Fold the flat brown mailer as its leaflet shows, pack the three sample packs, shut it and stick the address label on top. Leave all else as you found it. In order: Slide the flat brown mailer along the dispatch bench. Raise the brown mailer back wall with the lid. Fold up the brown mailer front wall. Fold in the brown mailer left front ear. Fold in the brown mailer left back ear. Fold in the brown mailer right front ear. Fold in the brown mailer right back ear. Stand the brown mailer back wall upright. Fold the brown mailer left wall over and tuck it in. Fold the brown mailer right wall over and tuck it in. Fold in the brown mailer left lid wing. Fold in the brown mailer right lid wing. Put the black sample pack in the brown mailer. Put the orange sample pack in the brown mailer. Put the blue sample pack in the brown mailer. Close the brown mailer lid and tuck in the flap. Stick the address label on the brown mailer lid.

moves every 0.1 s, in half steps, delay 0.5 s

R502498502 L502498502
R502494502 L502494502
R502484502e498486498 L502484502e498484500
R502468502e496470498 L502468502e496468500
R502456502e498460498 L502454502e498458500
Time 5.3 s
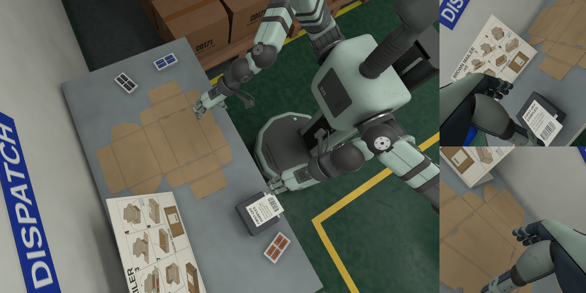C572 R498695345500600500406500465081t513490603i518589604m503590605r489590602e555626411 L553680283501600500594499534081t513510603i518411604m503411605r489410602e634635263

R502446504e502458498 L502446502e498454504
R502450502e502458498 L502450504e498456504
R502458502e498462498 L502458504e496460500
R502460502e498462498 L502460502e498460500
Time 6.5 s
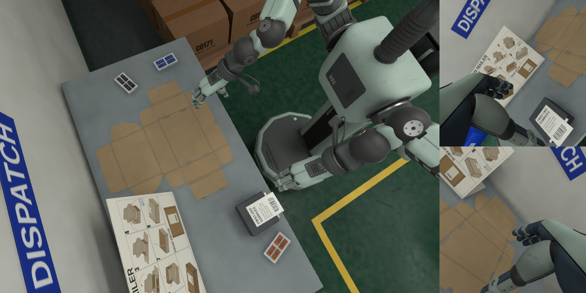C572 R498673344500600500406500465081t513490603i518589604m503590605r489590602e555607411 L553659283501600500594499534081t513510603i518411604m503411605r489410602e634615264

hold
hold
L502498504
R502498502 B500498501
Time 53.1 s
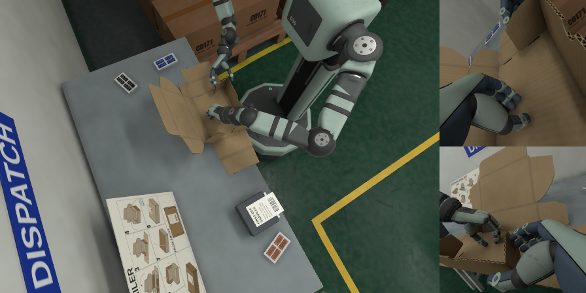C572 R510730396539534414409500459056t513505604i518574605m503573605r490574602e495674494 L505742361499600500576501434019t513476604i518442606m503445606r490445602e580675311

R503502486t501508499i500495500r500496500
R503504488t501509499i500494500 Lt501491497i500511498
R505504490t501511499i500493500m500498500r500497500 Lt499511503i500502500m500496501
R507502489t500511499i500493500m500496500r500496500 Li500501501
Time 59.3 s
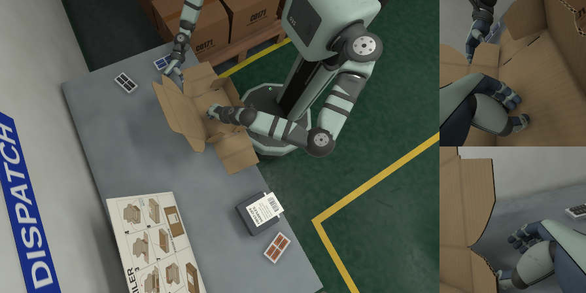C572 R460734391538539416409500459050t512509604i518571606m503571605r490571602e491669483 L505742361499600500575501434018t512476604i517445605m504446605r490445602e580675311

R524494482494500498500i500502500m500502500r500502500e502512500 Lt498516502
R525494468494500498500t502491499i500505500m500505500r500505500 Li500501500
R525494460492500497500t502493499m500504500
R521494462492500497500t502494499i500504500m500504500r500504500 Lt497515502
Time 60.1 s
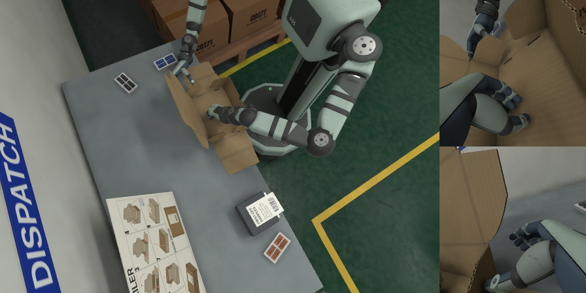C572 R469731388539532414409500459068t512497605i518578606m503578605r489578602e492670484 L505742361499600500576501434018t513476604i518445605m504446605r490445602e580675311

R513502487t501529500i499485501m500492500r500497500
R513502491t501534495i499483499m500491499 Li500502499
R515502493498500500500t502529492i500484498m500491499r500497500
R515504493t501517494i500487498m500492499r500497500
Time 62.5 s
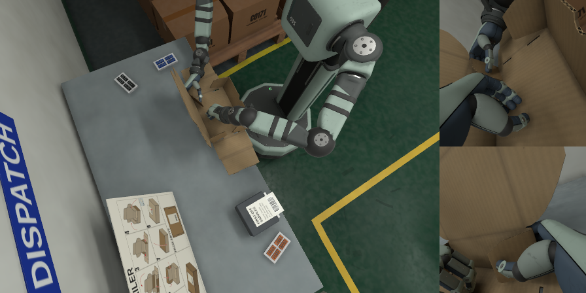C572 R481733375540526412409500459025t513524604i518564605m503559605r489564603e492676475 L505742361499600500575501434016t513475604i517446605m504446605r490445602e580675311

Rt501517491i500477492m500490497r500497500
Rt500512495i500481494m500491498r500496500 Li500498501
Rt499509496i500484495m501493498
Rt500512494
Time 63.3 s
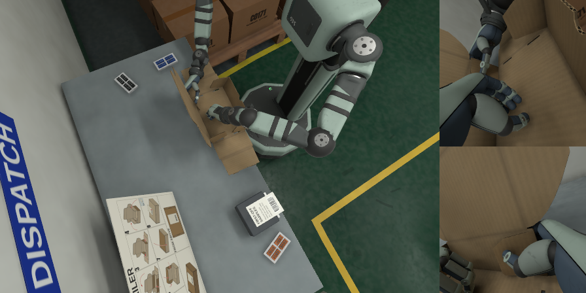C572 R480733374540526412409500459003t514539600i518556604m503554604r489555603e492677474 L505742361499600500576501435016t513475604i518446605m504446605r490445602e580675311

R504500502t500503499i500495499m500498499
R504498504t500501500i501500500m500499500
R504498504t501500500i500501500m501500500r500501500
R504498504t501501499i500499499m500499499r500499500
R504498506t500501499i499499499m500499499r500500499 Lt496514503
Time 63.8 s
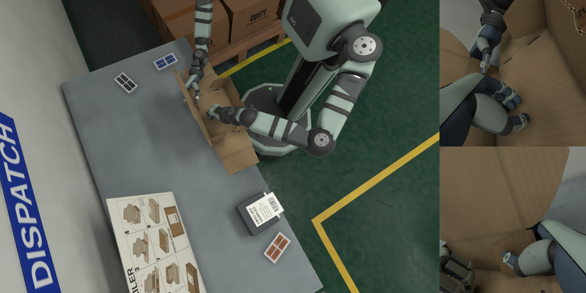C572 R480733374540526412409500459003t514539600i517556604m504554604r490554602e492677474 L505742361499600500575501434016t513475604i518446605m504446605r490445602e580675311

R501498508t500500499m500499499
R501500512t500496500i500503500m500502499r500504499
R501500514t500493501m500501499
R499502514t499488502i500506501m500503500r500506500 Lt496517501i500501499
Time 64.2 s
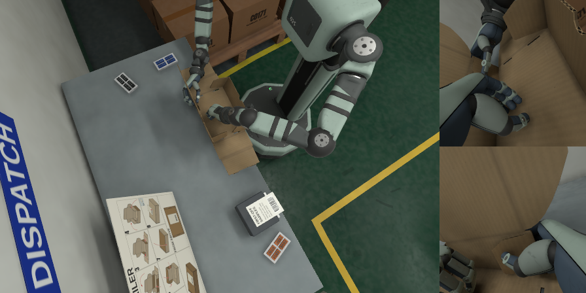C572 R481733375540526412409500458007t514537601i517558605m504556605r489555603e492676475 L505742361499600500575501434016t513475604i518446605m504446605r490445602e580675311

R499502514t499486502i501504501r500503500 Li500502499
R499504516t499482502i501506500m500505500r500504500
R497502516t499484502i500502500r500501500
R495500516t500491501i500504500m500506499r500503500
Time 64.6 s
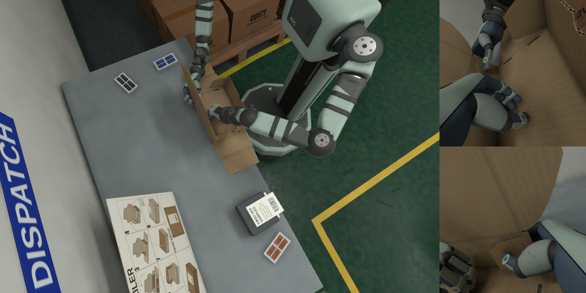C572 R482733376540526412409500458010t514536601i517559604m504558605r489557602e492676476 L505742361499600500575501434016t513473605i518444606m504446605r490445602e580675311

R493498513502500500500t500498500i500503500 Lt496517501
R489496513t500498500i500507500m500506500r500506500
R485496513504500502500i500506500m500502501r500504500
R481494514t500495500i500508500m500504501r500506500
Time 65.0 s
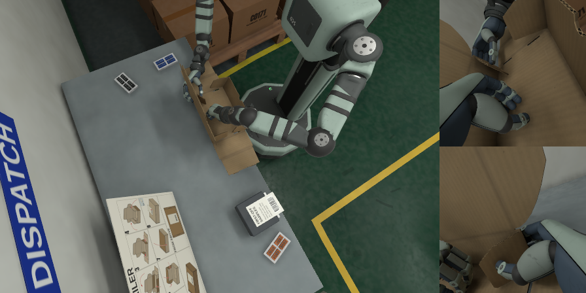C572 R481733380540526412409500458031t513520603i518565605m504564605r489563602e492676479 L505742361499600500575500434016t513474605i518445605m504446605r490445602e580675311

R477494516504500502500t500492500i500507500m500506500r500507500
R477494516504500502500m500505500
R481494512504500502500t500496500i500501500m500502500
R489496507i500498500
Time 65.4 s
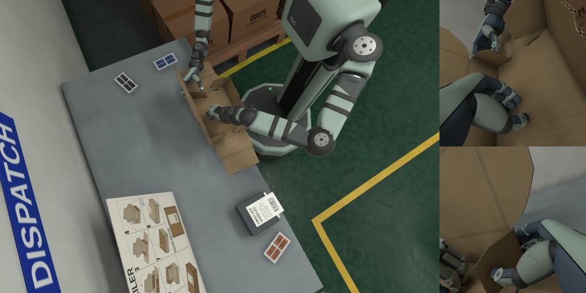C572 R480733383540527412409501458046t513512604i518571605m504570604r489567602e492674481 L505742361499600500575500434017t513475604i518445605m504446605r490445602e580675311

Ri500497500
R500500498i500497500
Ri500497500 Lt497517501
R500498496500500498500t500502500i500499500m500499500r500499500
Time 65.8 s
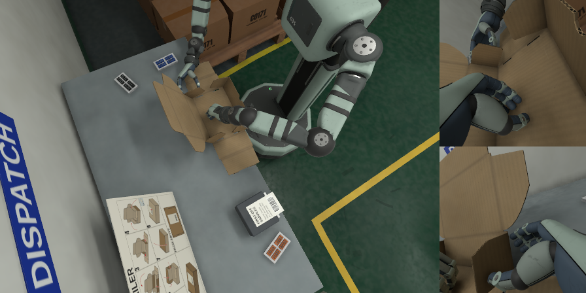C572 R475732387540530413409500458061t513505604i518580605m504576605r489575602e492672484 L505742361499600500575500434017t513475604i518445605m504446605r490445602e580675311

R491494493505500484500i500497500m500497500r500498500
R479488490509502465500t500506500m500498500r500495500
R469482487514504449500t500501500i500499500r501500500e494472496
R465482485517504441500t500503500i500497500m500497500r500498500
R467482485514502447500t500504500i500495500m500495500r500496500 Lt497515502i500500501
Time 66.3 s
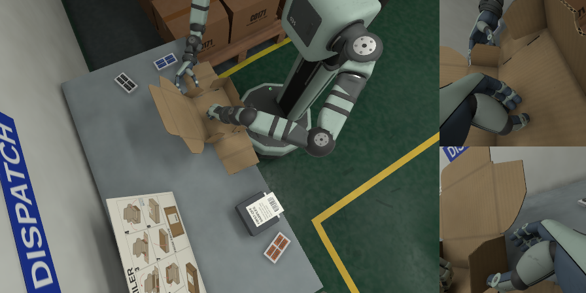C572 R473732389539531413409500458060t512503604i518577605m504576605r489576602e492671484 L505742361499600500575500434017t513475604i518445605m504446605r490445602e580675311

R471482484511502459500t500505500m500495500
R481486482506502472500t500505500i500495500m500495500r500495500
R492490479501502486500t500504500i500495500m500495500r500495500
R502496476496504494500t500504500i500495500m500495500r500495500 Lt497514502
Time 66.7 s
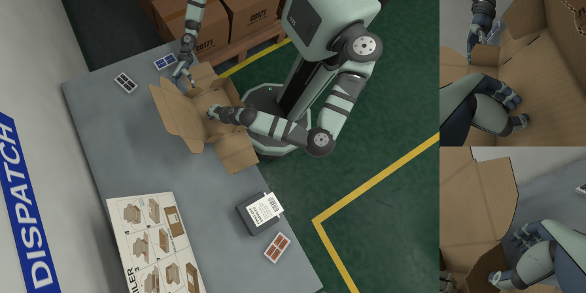C572 R469729387545525414411524460054t513507604i517574605m504574605r489572602e491666484 L505742361499600500575501434017t513476604i518446605m504446605r490445602e580675311

R508498475494504498500t500504500i500495500m500495500r500495500 Lt497513502i499498500
R514500475494504500500t500504500i500495500m500495500r500495500
R516500475492506503500t500504500i500495500m500495500r500495500
R520500480492504505500t500504500i500495500m500495500r500495500
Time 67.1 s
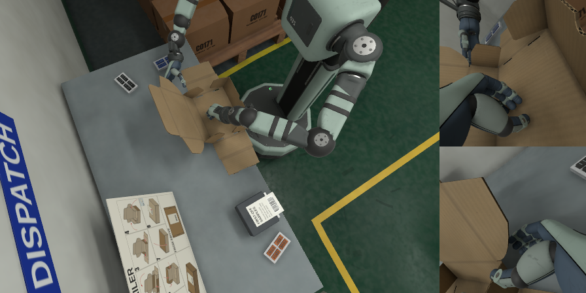C572 R463725384551516415423554465045t513511604i517569605m504568605r489568602e490662481 L505742361499600500575501434018t513476604i518447605m504446605r490445602e580675311

R519500484491504507500t500504500i500495500m500495500r500495500
R521498488491502511500t500504500i500495500m500495500r500495500 Lt498514502
R523496492491502517500t500504500i500495500m500495500r500495500
R524496498488500525500t500504500i500495500m500495500r500495500
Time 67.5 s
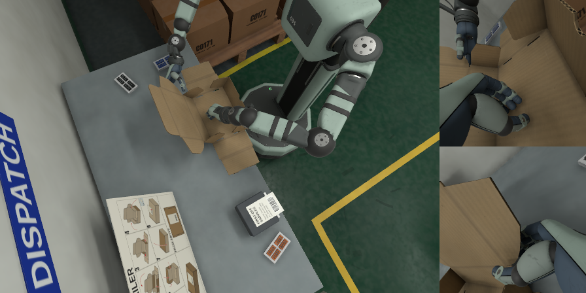C572 R464725379549512413424555465034t513516604i517563605m504562605r489562602e490664478 L505742361499600500575501434017t512475604i517446605m504446605r490445602e580675311

R528494502485500531500t500504500i501500500m500495500r500496500 Li501500500
R528494504483500535500t500504500i500501500m500495500r500495500
R530496506483500535500t500505500m499500500r500496500
R528496504483500533500t500505500r500494500 Lt498514502
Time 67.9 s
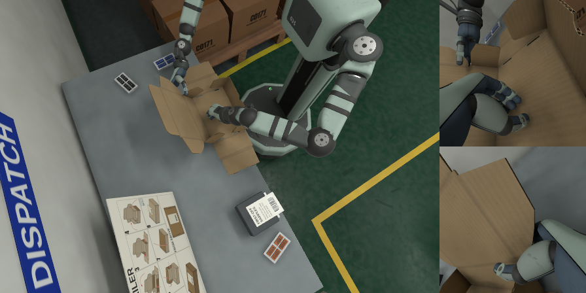C572 R468724376546509411420548463023t513520604i517556605m504556605r489556602e490667478 L505742361499600500575501434017t512475604i517445605m504446605r490445602e580675311

R526496502486500529500t500505500r500499499
R516496501490500519500t499505500
R508498499t499505500 L513524493i500500501
R504504498t500505500 L513508493
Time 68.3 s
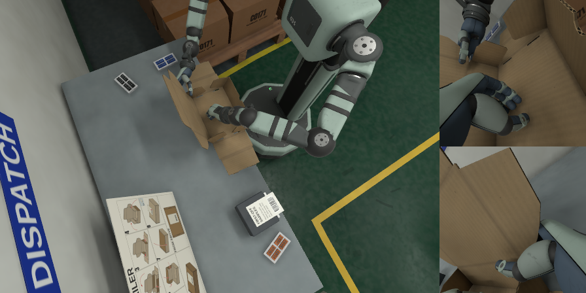C572 R473723376543509410412525460015t513525605i518554605m504551606r489550603e491670479 L505742361499600500575501434017t513475604i518445605m504446605r490445602e580675311

R504508498500500502500t500505500 L513488493t497514502
R506510498t501510496i500492498m501495498 L513460485502498500500i499502500
R508512501498500504500t503522489i500484495m501490497r501497499 L512432473506492500500t500498499i499501499m500499500
R508514505498500504500t505532479i499478491m501487495r501495498 L522422448518478499500t502494499i500497499m500496500r500497500e552476474
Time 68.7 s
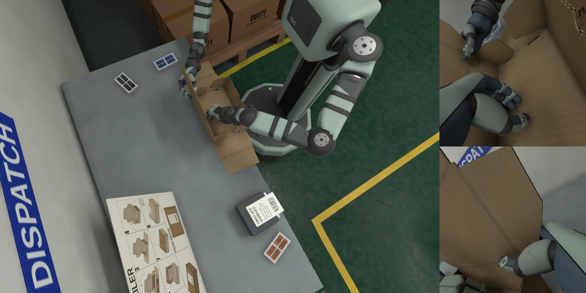C572 R478722378541509409409502459010t513531605i517555606m503552606r489549602e492675479 L505742361499600500576500434017t513475604i518445605m504446605r490445602e580675311

R508518505500500504500t505532477i499479490m500487494r501494498 L532424422532464499500t502490498i500499499m500499500r500500501
R508522505500500502500t504531478 L545442413538456499500t501496499i500496500m500497500r500497500
R508524505t503531478 L553460416538454499500i500498500r500498500
R508526505504500500500t502530479i499479490 L562480425538454499500t500504500i500495500m500495500r500494500
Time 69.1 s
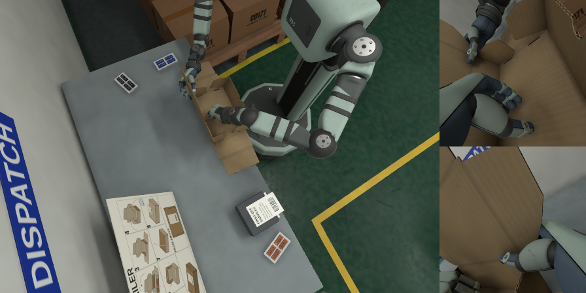C572 R478724377541509409409501459002t513537604i517553605m503551605r489549602e492677479 L506738359500600500576500435030t511488606i518445606m504446605r490445602e582672310

Rt503530478 L566492433538454499500t500501500i500499500m500499500r500498500
R507524507504498496500 L569504439536456499500t500503500i500496500m500496500r500496500
L571514446534460499500t500501500i500499500m500499500r500499500
R506520504 L570522454532464499500t500504500i500496500m500496500r500496500
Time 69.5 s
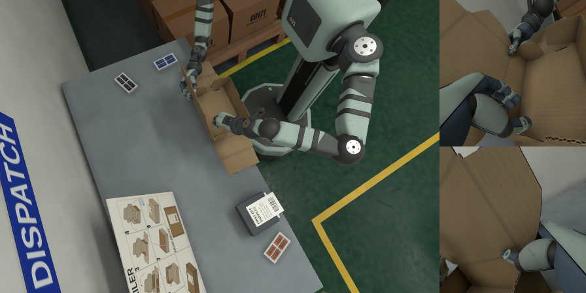C572 R479725377541507409409496459000t515541602i517550605m502549605r490548602e493680478 L513723345498598520589510456024t512480604i517443605m504443605r490443602e599667303

L568528459530466498500t500501500i500499500m500499500r500499500
L563532465528466498500t501504500i500496500m500496500r500496500
L563538467526466498500t501501500i500499500m500499500r500499500
L565542463528464498500t500504500i500496500m500496500r500496500
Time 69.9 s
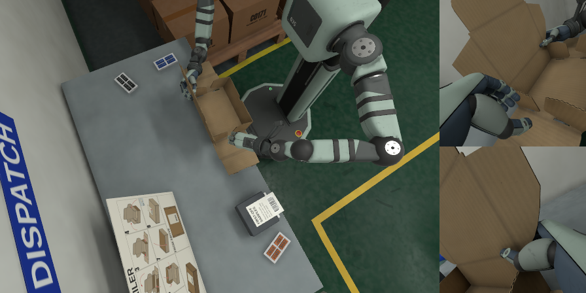C572 R479726377540507409409494459000t518541602i520550605m501548605r490547602e494681477 L527720330488589544598517493029t512482604i517440605m504440605r490439602e624664303

L568544459532462499500t500501500i500499500m500499500r500499500
L563556467536458501500t500504500i500496500m500496500r500496500
L552568482534456507500t500507500i500494500m500494500r500494500
L528572506525464510500t500510500i500491500m500491500r500491500
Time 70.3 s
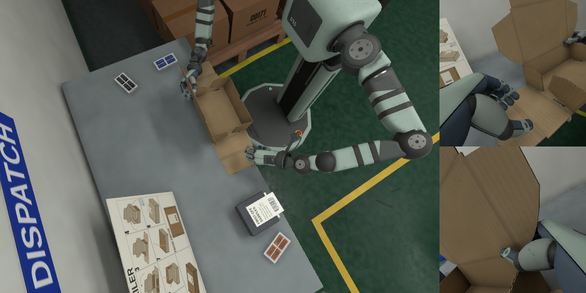C572 R479726377540507409409494459000t518541602i520550605m501548605r490547602e494681477 L541726321475577558596514524035t512485604i517437605m504436605r490436602e639660307

L502566530515474509500t500508500i500492500m500492500r500492500
L481544539507486507500t500505500
L469516536r500498500
L474502522
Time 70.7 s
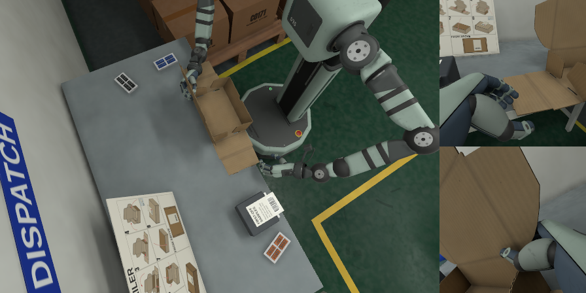C572 R479726377540507409409494459000t518541602i520550605m501548605r490547602e494681477 L555736313457562565585503553041t513487604i518434605m503433605r490433602e644658309

hold
hold
hold
L498478504500504502500
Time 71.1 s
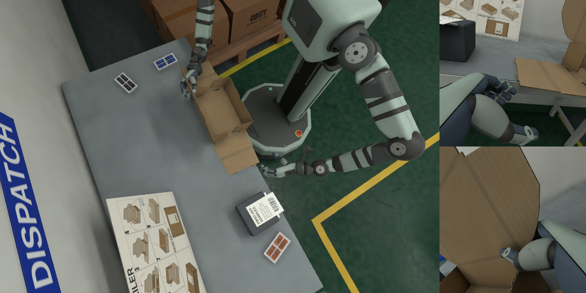C572 R479726377540507409409494459000t518541602i520550605m501548605r490547602e494681477 L557749317441551563572500569060t512497605i518424605m503424605r489424602e638668308

L496456506502510504500t500502500i500498500m500498500r500498500
Rt499530479i496478489m503488494 L495442508502514504500t500503500i500496500m500497500r500497500
L493436509502516504500t500501500i500498500m500497500r500498500
L491438515499516508500t500504500i501495500m500496500r500496500
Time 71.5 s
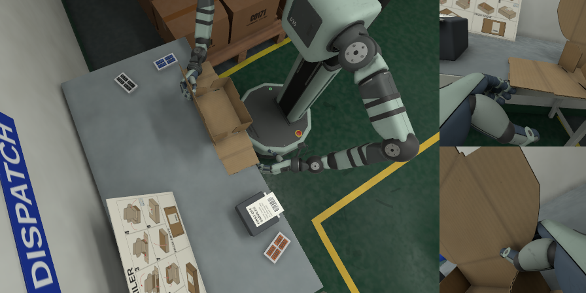C572 R479726377540507409409494459000t518541602i520551605m501548605r490547602e494681477 L554749320440550562572500569062t512498605i518424605m503423605r489423602e636670307

L488442521497514512500t500502500i501497500m500498500r500498500
L488446527495510516500t500505500i501493499m500495500r500495500
L485450535492506519500t500502500i501496499m500498500r500498500
L481458541488502523500t500504500i501494499m500495500r500495500
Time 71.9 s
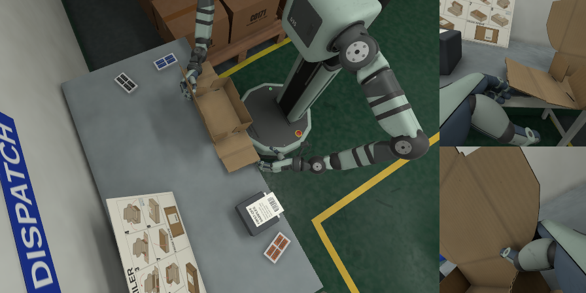C572 R479726377540507409409494459000t518541602i520550605m503549605r490547602e494681477 L553740321444548567577501564066t512500604i517421605m503422605r489421602e640665308

L476466546486500525500t500502500i501497500m500498500r500498500
L474474552486496523500t500504499i501495498m500495500r500495500
L469482558484492523500t501504499i501495498m500495500r500496500
L465490557480490528500m500496500e461554491
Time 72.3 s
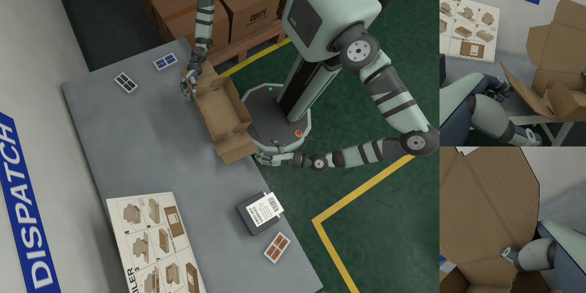C572 R479726377540507409409494459000t518541602i520550605m505549605r490547602e494681477 L550727325445545571582511557075t512504605i517416605m503417605r489417602e644660309

L464496553479490534500
L464506547479492540500t500501500
L461510539476494542500i500498499
L460508527474496526500
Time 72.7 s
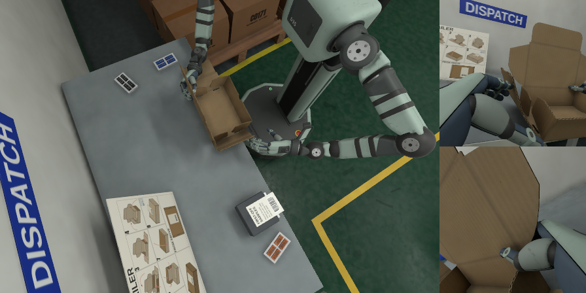C572 R479726377540507409409494459000t518541602i520550605m505549605r490547602e494681477 L545720335437542565577530556081t512508604i518411604m503413605r489412602e642662308

L461500517473496506500t500498501i500501501m500502500r500501500
L469498510472498498500t500498500m500501500r500505500
L479500510470504496500t500491502i500505501m500502500r500505500
L485502513467510489500t500490503i500506502m500504500r500504500
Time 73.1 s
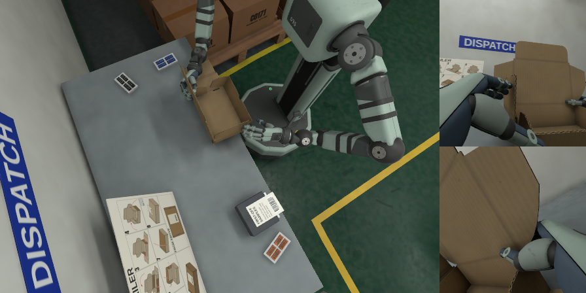C572 R479726377540507409409494459000t518541602i520550605m505549605r490547602e494681477 L536720345423532554562558553081t513511603i518409604m503410605r489410602e632677307

L487506517462512479500i500506502r500504500
L486510519456514468500t499493502
L486514521453514460500t499494501i500505501m500502500r500503500
R506518504 L486518519454508454500r500502500
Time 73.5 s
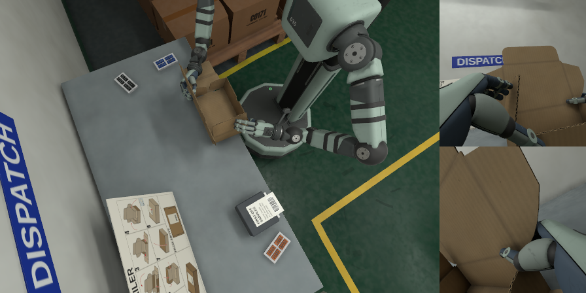C572 R479726377540507409409494459000t518541602i520550605m505549605r490547602e494681477 L529721348420538546557572540081t513511603i518411604m503411605r489414602e624684308

L489520517454504454500r500502500e485478493
L491518511461498459500t498496500i500503500m500502500r500502500e474490494
L493514507473494468500t498496500
L498508504486496481500m500502500r500502500
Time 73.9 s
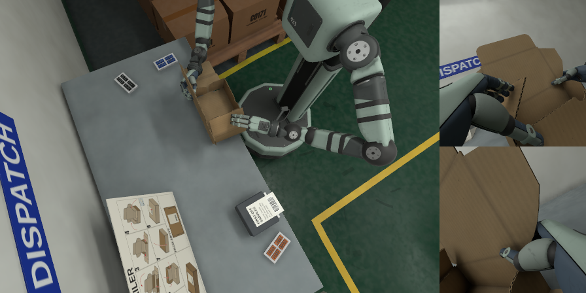C572 R479726377540507409409494459000t518541602i520550605m505549605r490547602e494681477 L527723351433563538572568513075t515503605i518416606m503415605r489418602e625677306

L500504500t499496500i499502500m500502500r500502500
Lt499495500i499503500m500503500
Lt499494500i500504500m500504500
Lt499493500i500504500m500504500r500502500
